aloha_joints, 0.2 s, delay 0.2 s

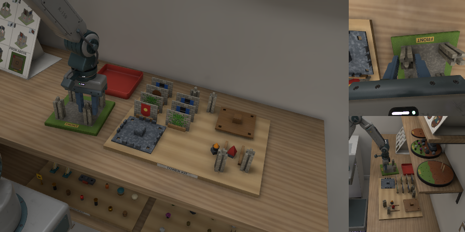R joints -19 26 -20 122 15 35 -21, 477 19 70, 0 0 -100, -16 99 0, 33. Torso joints 533. Camera -165 -442 685, 75 22 -63, 35 -93 9
[-0.340, 0.447, -0.349, 2.129, 0.267, 0.605, -0.360, 0.30, 0.533]

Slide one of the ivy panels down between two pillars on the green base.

[-0.374, 0.363, -0.404, 2.073, 0.211, 0.742, -0.259, 0.30, 0.533]
